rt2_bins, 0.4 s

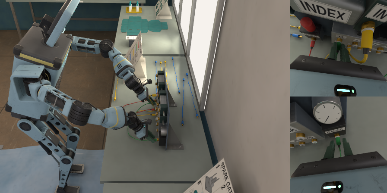R 675 -307 61, 66 0 -76, -1 -100 0, 26. L 683 -28 111, 65 0 -76, -1 -100 0, 12. Base. Camera 601 -1421 1218, 2 80 -61, 100 -1 1

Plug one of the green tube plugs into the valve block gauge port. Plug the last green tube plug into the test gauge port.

0 128 128 128 128 129 128 195 117 124 126 128 132 128 255 128 128 128
